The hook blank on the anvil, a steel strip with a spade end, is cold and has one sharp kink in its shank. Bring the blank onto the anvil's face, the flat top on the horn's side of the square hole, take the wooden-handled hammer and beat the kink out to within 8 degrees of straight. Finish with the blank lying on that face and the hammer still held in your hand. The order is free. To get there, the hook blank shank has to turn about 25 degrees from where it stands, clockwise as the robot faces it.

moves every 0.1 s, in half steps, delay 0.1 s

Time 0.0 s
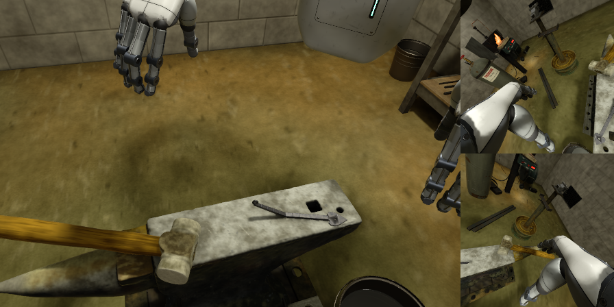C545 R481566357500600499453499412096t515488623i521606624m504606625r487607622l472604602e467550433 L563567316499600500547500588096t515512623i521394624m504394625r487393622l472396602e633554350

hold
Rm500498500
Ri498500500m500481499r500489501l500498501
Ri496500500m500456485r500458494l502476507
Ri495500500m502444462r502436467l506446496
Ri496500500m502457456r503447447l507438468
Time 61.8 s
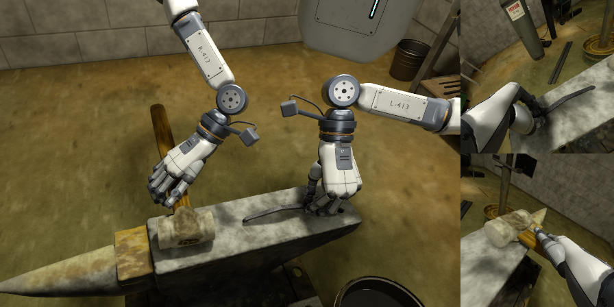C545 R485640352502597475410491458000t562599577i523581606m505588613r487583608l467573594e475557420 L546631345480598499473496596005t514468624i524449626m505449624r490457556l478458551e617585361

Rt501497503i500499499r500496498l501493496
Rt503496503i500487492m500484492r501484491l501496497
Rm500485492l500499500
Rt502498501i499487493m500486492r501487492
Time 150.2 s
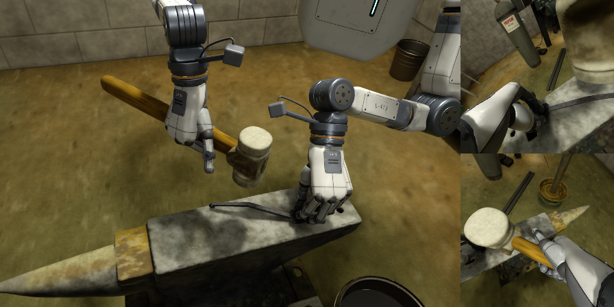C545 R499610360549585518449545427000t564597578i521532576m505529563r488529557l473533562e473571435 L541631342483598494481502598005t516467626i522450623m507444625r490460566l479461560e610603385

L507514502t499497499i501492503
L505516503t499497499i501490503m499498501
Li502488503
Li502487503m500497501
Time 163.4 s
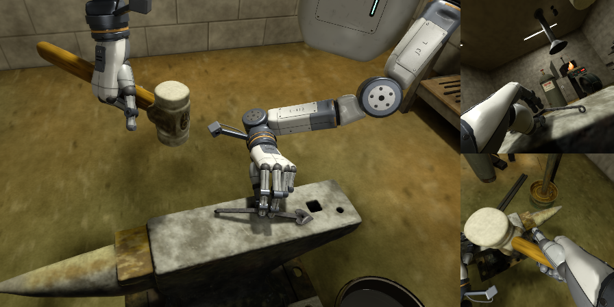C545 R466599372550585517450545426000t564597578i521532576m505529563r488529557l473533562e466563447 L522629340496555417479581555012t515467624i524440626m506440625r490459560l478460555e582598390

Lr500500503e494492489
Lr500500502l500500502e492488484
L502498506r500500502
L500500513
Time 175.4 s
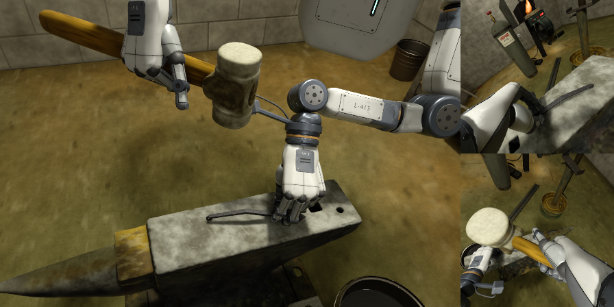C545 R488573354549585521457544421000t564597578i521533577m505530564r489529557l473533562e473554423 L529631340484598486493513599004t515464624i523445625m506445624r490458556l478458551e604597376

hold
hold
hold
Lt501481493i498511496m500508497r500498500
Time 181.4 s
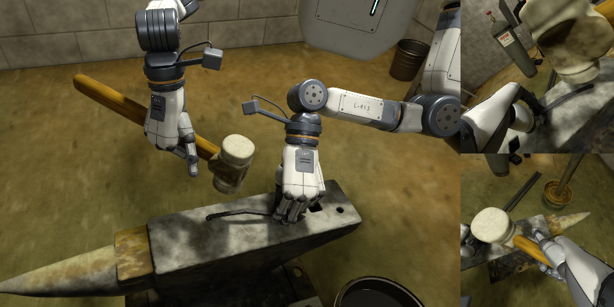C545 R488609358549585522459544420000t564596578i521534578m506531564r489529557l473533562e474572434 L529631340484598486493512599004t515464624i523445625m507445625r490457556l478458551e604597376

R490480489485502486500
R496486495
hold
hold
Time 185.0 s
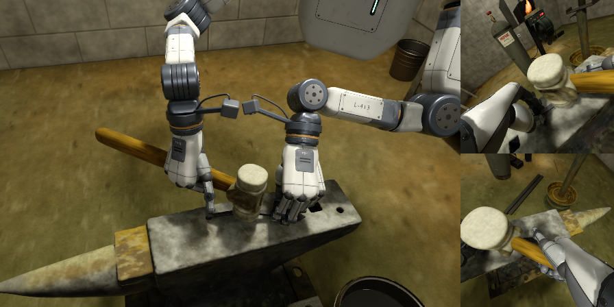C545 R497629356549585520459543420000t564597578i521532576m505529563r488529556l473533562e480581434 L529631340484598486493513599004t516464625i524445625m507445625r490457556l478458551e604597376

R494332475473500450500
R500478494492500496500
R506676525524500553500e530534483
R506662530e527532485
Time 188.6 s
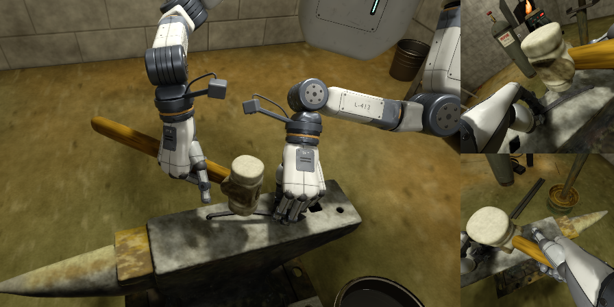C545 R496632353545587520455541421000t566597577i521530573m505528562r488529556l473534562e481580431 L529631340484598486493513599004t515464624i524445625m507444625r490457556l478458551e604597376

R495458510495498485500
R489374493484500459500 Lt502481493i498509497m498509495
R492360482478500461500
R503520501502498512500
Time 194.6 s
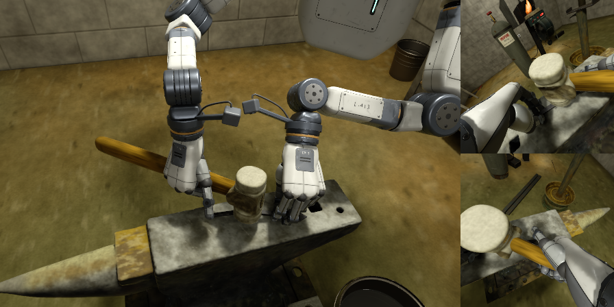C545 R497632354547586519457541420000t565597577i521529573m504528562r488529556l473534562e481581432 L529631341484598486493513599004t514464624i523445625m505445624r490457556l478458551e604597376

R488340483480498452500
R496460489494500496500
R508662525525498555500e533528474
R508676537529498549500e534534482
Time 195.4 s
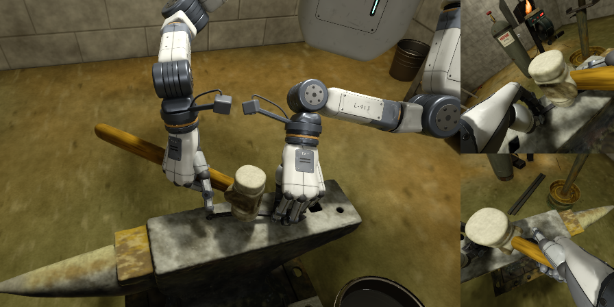C545 R497618352560578515463544418000t564597578i521533577m505530564r489529557l473533562e478577433 L529631340484598486493513599004t515464624i523445625m505445624r490457556l478458551e604597376

R507632521520498546500
R507696540532498557500
R499548511503498516500
R471448520505498496500
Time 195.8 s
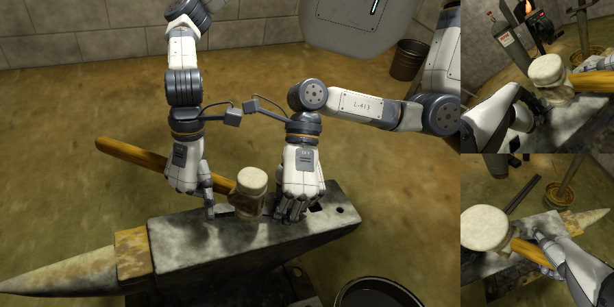C545 R498633353545587518456540419000t566597577i521529573m504528562r488529556l473534563e481580432 L529631341484598486493513599004t515464624i523445625m505445624r490457556l478458551e604597376

R432348517504500492500
R434326505495502491500
R472396499
R493480504
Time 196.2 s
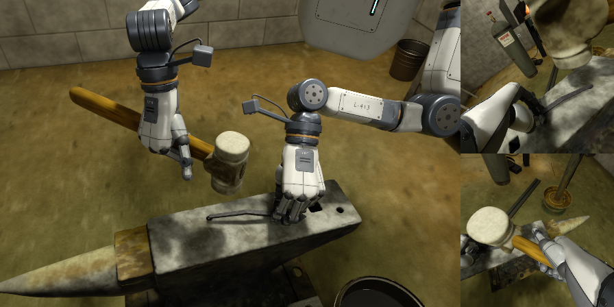C545 R488608356549585520458543420000t564596578i521533577m505530564r489529557l473533562e474571433 L529631340484598486493513599004t515464624i523445625m505445624r490457556l478458551e604597376

L500500500
R497488499
hold
hold
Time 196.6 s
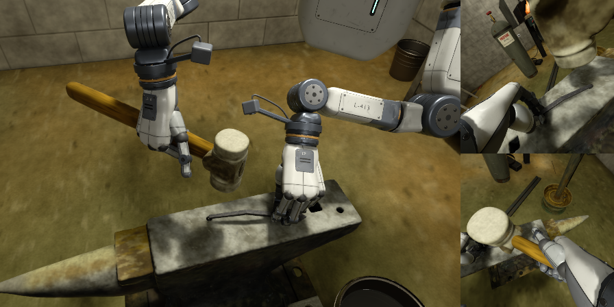C545 R488608356548585521458544421000t564597578i521533577m505530564r489529557l473533562e474571432 L529631340484598486493513599004t515464624i523445625m505445624r490457556l478458551e604597376

R496490499
hold
R497490499
hold
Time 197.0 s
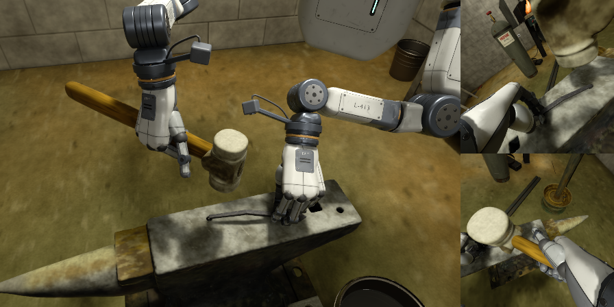C545 R487608356548585521458544421000t564597578i521533577m505530564r489529557l473533562e474571432 L529631340484598486493513599004t515464624i523445625m505445624r490457556l478458551e604597376

Lt501480492m500507497
R507492496490500491500
R538498481479500469500
R563532474477500463500
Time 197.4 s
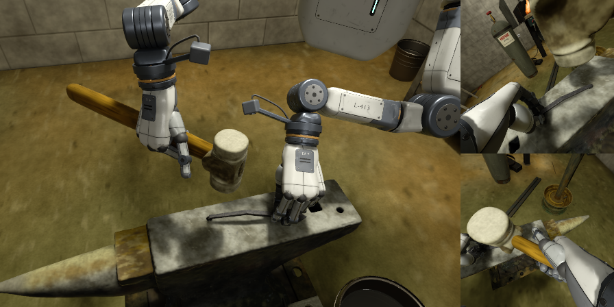C545 R491609354555582517461543419000t564597578i521533577m505530564r489529557l473533562e475573433 L529631340484598486493513599004t514464624i523445625m506445625r490457556l478458551e604597376

R551638500501500510500
R527724531526500559500e548556480
R510630528517498539500e525528487
R499486515498496494500e490496508
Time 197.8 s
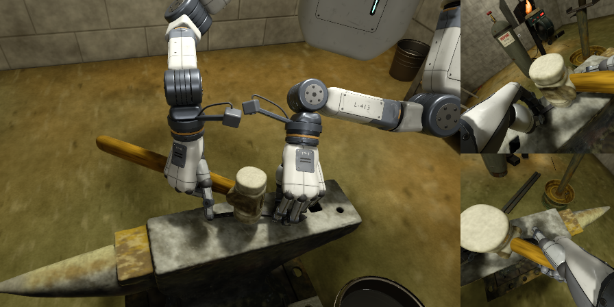C545 R497633353544588519455540420000t566596576i521528572m504528562r487529556l473534563e482581432 L529631341484598486493513599004t514464624i523445625m506444625r490457556l478458551e604597376

R491404499491498467500e473476507
R489352480479498456500
R501470491495498497500
R510664530527500554500
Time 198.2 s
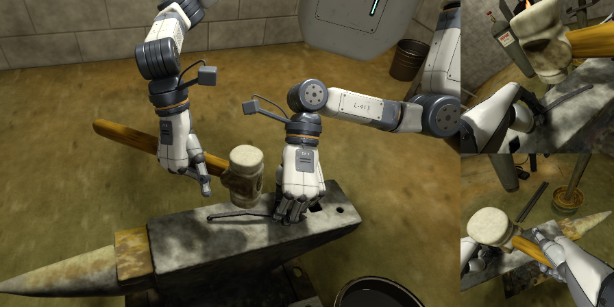C545 R497618351557581514462541417000t565596578i521532576m505530563r489529557l473533562e478577433 L529631340484598486493513599004t514464624i523445625m506444625r490457556l478458551e604597376

R508668537529498547500
R498504511499496503500
R491420505493498473500
R488350483481498456500
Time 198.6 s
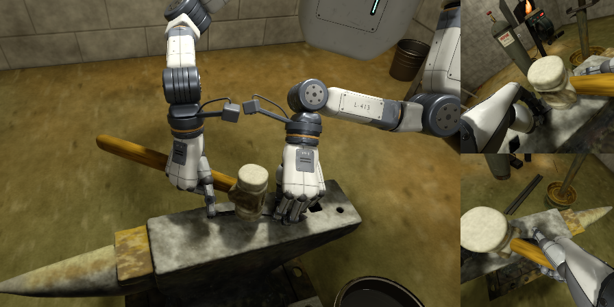C545 R497629355552584519459543419000t564597578i521532577m505530564r488529556l473533562e480580434 L529631340484598486493513599004t514464624i523445625m506444625r490457556l478458551e604597376

R497438486492500488500
R510634522522500545500e528524476
R509688539531498553500e537538479 Lt503481493m500509496
R499530511501498510500e504506499
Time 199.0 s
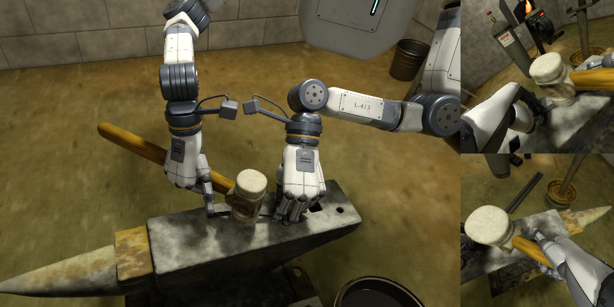C545 R497633352544588519455540420000t566597576i521529572m504528561r488529556l473534563e481580431 L529631340484598486493513599004t513464624i523445625m506444625r490457556l478458551e604597376

R495438510495498479500e478484510
R487362487483498457500
R494410483486500477500
R507594515514498535500
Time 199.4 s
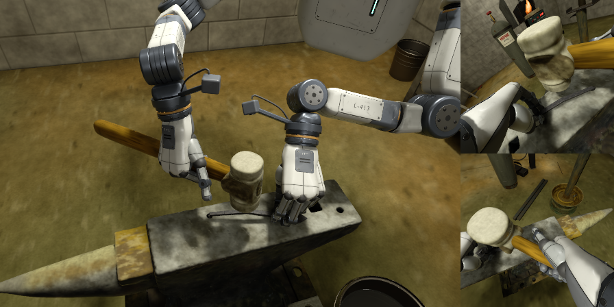C545 R497615351560579512463541416000t565596578i521532576m505530563r489529557l473533562e477577433 L529631340484598486493513599004t514464624i523445625m506444625r490457556l478458551e604597376

R510696541532498559500
R502566518509498520500
R496454512498498482500 Lt504481493i498510496
R488376489487498460500
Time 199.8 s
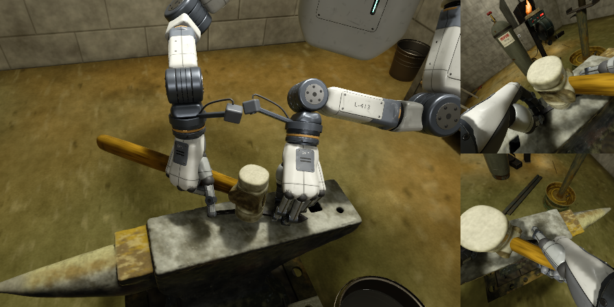C545 R498631355549585519458543420000t565597578i521531575m505529563r488529556l473533562e480580434 L529631340484598486493513599004t513464624i523445625m506444625r490457556l478458551e604597376

R491384480483500470500
R504550507507500521500
R508696537531500559500e540538476
R505606526517498530500e519520487
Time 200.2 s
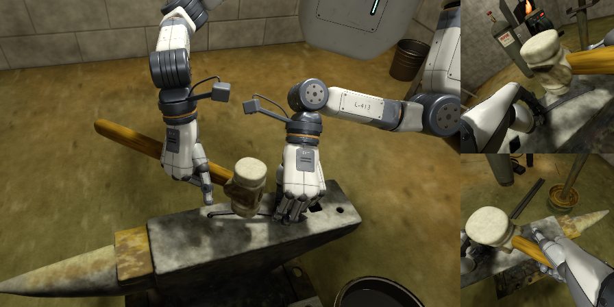C545 R498633353544588520455541421000t566597577i521529573m504528561r488529556l473534563e482580431 L529631340484598486493513599004t514464624i523445625m506444625r490457556l478458551e604597376

R494468513498496488500e484490508
R487388494487498462500e470472506
R489364479481500462500
R502510499499500511500
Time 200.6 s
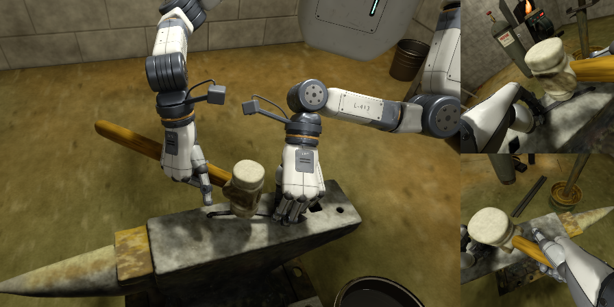C545 R497616352560579514464542417000t564597578i521533577m505530564r489529557l473533562e477577433 L529631340484598486493513599004t514464624i523445625m506444625r490457556l478458551e604597376

R510688535528500558500
R507642533524500538500
R496484512500496494500
R489402498491498467500
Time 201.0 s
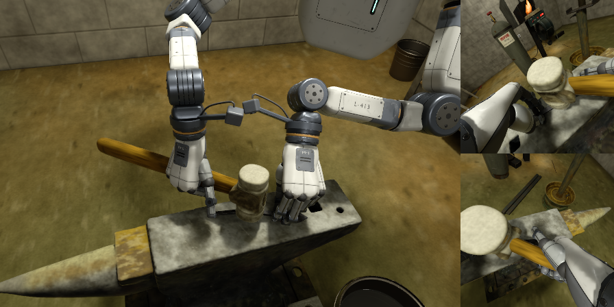C545 R498632355547586520457542420000t565597577i521530574m504528562r488529556l473534562e480580433 L529631340484598486493513599004t514464624i523445625m506444625r490457556l478458551e604597376

R487352479480500458500
R499472492496500499500
R510670528527500554500e536532475
R508668535526498546500e532534483
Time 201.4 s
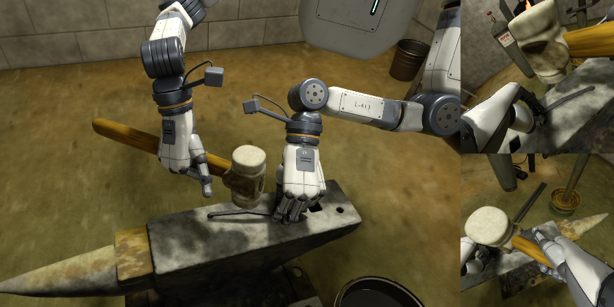C545 R498632354547586521455543422000t565597577i521531574m505529562r488529557l473533562e481580431 L529631340484598486493513599004t514464624i523445625m506444625r490457556l478458551e604597376

R496506512499496503500e494500502
R468414517501498489500e467468509
R432334512499500492500e454436501
R439340502494500496500e464438493
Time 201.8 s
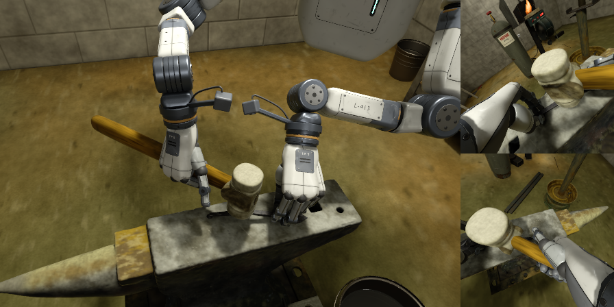C545 R491618356549585521458544421000t564597578i521533577m505530564r489529557l473533562e476574433 L529631340484598486493513599004t514464624i523445625m506444625r490457556l478458551e604597376

R471416501e484468495 Lt504480493m499509495
R493486504e497494497
Re496496501
hold
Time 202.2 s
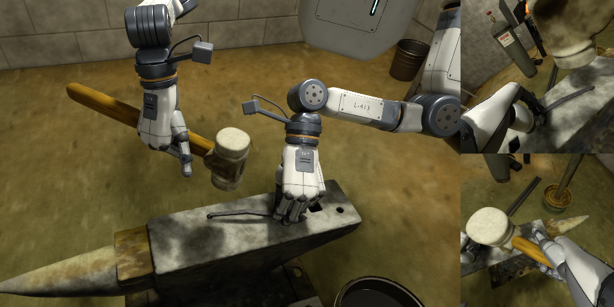C545 R488608356548585521458544420000t564597578i521533577m505530564r489529557l473533562e474570433 L529631340484598486493513599004t515464624i523445625m505444625r490457556l478458551e604597376

hold
R532486481478500467500
R560504471471500451500
R551608493495502497500
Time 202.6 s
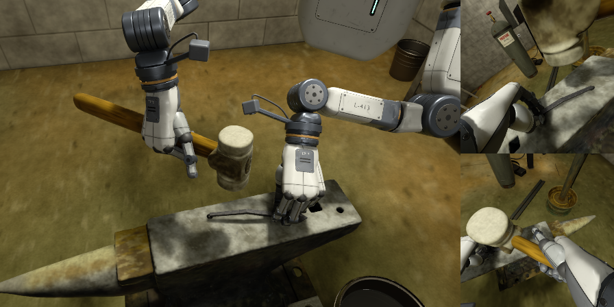C545 R495608353562577514466543416000t564597578i521533577m505530564r489529557l473533562e476574433 L529631340484598486493513599004t515464624i523445625m505444625r490457556l478458551e604597376

R523716524524502553500
R506594519512500523500
R495360485473498456500
R490392489481500468500
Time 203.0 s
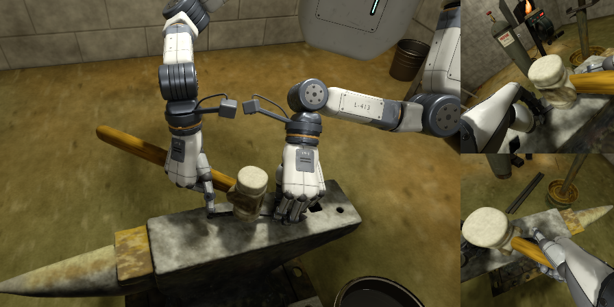C545 R497623354557580518462545419000t564597579i521534578m505530564r489529557l473533562e478579434 L529631340484598486493512599004t515464624i523445625m505445625r490457556l478458551e604597376

R504570505508498529500e513508481
R508654531525498544500
R497458499490500482500
R489358493478500455500
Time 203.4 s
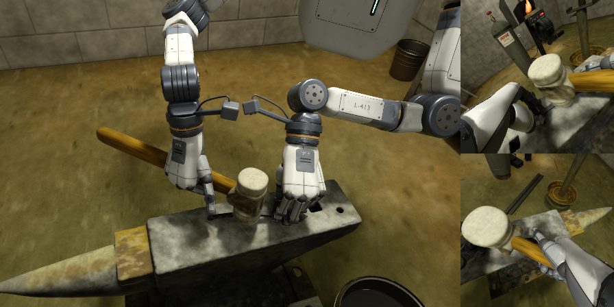C545 R498627355553582520461545420000t564596578i521533578m505530564r488529557l473533562e479579434 L529631340484598486493513599004t515464624i523445625m505445624r490457556l478458551e604597376

R496486493494500502500
R508654525523498549500 Lt502480492i499509496
R504558518511498513500
R490344484474498454500
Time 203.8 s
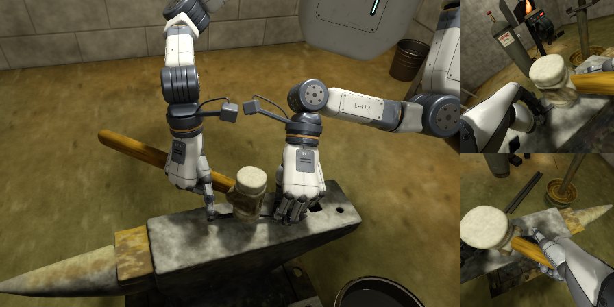C545 R498630355550584520459543420000t565596578i521532576m505529563r488529556l473533562e480580433 L529631340484598486493513599004t516464624i523445625m505445624r490457556l478458551e604597376

R492418488487502479500e480476503
R506612513515498539500
R506632530522498535500
R497406491483500468500 Lt500481492
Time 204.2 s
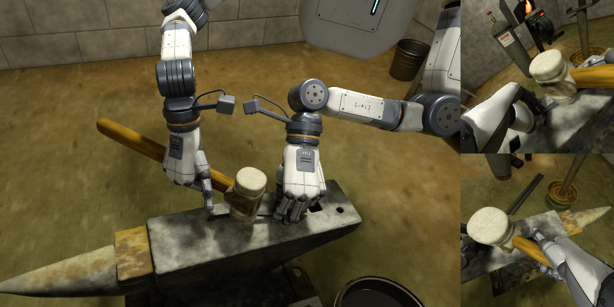C545 R498631354548586520458542420000t565596578i521531575m505529562r488529556l473533562e480580433 L529631340484598486493513599004t515464624i524445625m505445624r490457556l478458551e604597376

R489370491481500462500
R499526498499498517500
R506660530524498547500
R501510510501498497500
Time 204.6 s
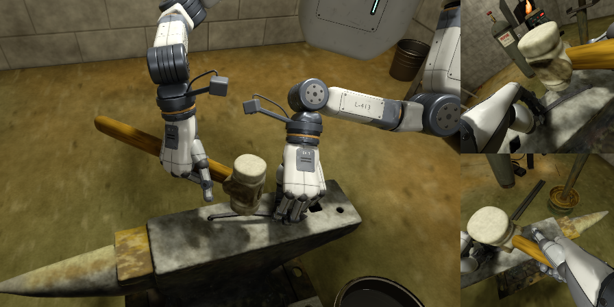C545 R498632354547586520457542420000t566596578i521531574m505529562r488529556l473533562e480580432 L529631340484598486493513599004t514464624i524445625m505445624r490457556l478458551e604597376

R489346487475500451500e466464512
R494452489490502491500
R505640521520498548500
R505600526518498523500
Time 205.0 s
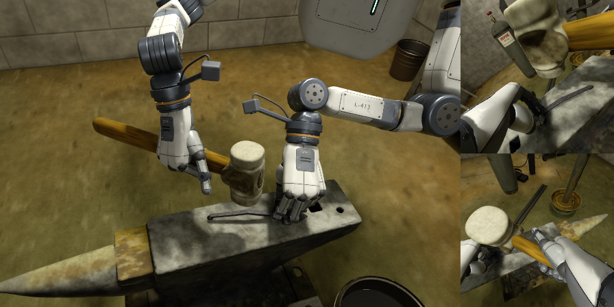C545 R497631355547586521457543421000t565597578i521532575m505530563r488529557l473533562e480579432 L529631340484598486493513599004t514464624i524445625m505445624r490457556l478458551e604597376

R492364484475500458500
R490392489483500470500
R504572507508498529500
R508654531525498542500
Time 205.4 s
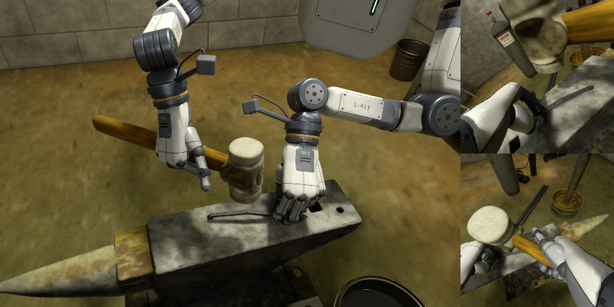C545 R497625353552584518459542419000t565596578i521533577m505530563r489529557l473533562e479578433 L529631340484598486493513599004t514464624i524445625m505445624r490457556l478458551e604597376

R498460501492498484500e487488504
R490358491479500456500 Lt503480493i498509497
R496488493494502502500
R507656527523498549500
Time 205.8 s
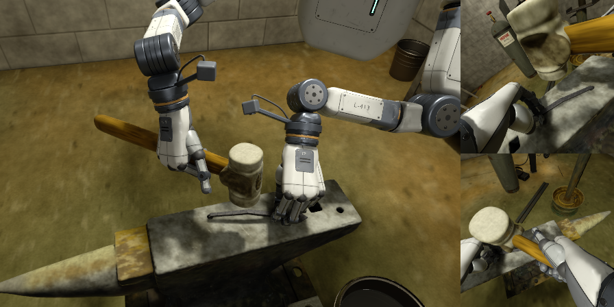C545 R497618352557581513461541418000t565596578i521532576m505530563r488529557l473533562e477576433 L529631340484598486493513599004t514464624i524445625m505445625r490457556l478458551e604597376

R505560520511498513500
R490344484473498452500
R492420488486500477500
R506612513514498542500e523520475
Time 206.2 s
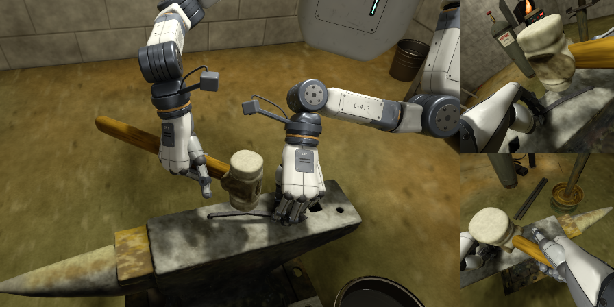C545 R497614351560579512463540416000t565596578i521532576m505530563r488529557l473533562e477576434 L529631340484598486493513599004t514464624i523445625m505445624r490457556l478458551e604597376

R506632530523498537500e520524489
R494406489481500468500e477478512
R489372491480500460500
R499524498499500515500
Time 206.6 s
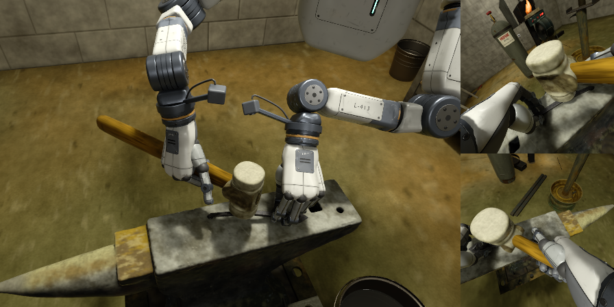C545 R497615352561578513463542417000t565596578i521534577m505530564r489529557l473533562e476575434 L529631340484598486493513599004t514464624i523445625m505445624r490457556l478458551e604597376

R508658531524498547500
R501510510501498497500
R489344487475500451500 Lt504480493
R494452489490502491500
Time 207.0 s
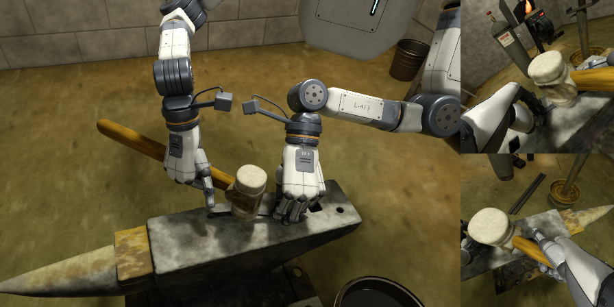C545 R497618353560579515463543418000t564597578i521533577m505530564r488529557l473533562e477577434 L529631340484598486493513599004t513464624i523445625m505445624r490457556l478458551e604597376

R505642521520498548500
R477596537e508508487
R432354512495498497500e453436505
R432326510491502486500
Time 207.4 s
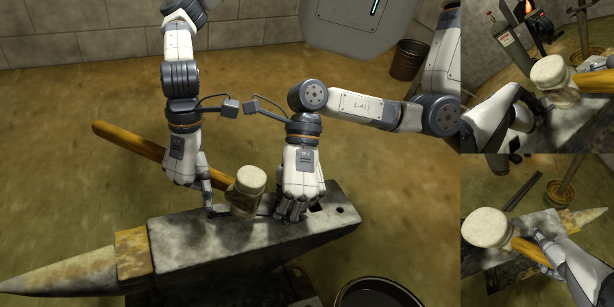C545 R491621357546586523456545422000t564596578i521534578m505530564r489529557l473533562e476574434 L529631340484598486493513599004t514464624i523445625m505445624r490457556l478458551e604597376

R475392496
hold
hold
R533488480481500468500
